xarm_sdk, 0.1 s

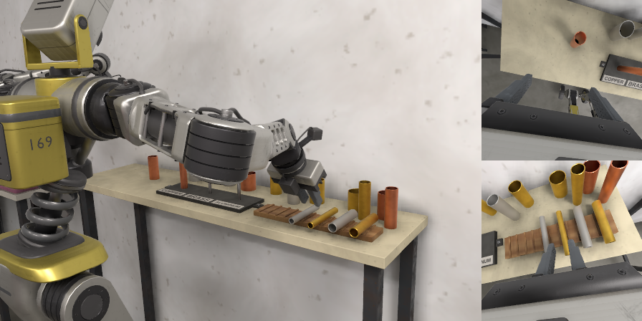R 360 -418 81, 63 -1 -78, -5 -100 -3, 25. L 389 304 192, 18 0 -98, -2 -100 0, 110. Base. Camera -481 -879 393, 77 60 -22, 61 -79 -4
right.set_servo_cartesian([359.8, -418.4, 81.1, -177.8, -39.0, -4.1])
right.set_gripper_position(196)
left.set_servo_cartesian([388.6, 304.2, 191.6, 180.0, -10.2, -1.2])
left.set_gripper_position(850)
base.move(0.0, 0.0, 0.0)

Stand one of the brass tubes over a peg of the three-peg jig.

right.set_servo_cartesian([359.1, -423.9, 63.0, -179.5, -42.0, -1.5])
left.set_servo_cartesian([388.8, 304.4, 191.5, 180.0, -10.1, -1.2])
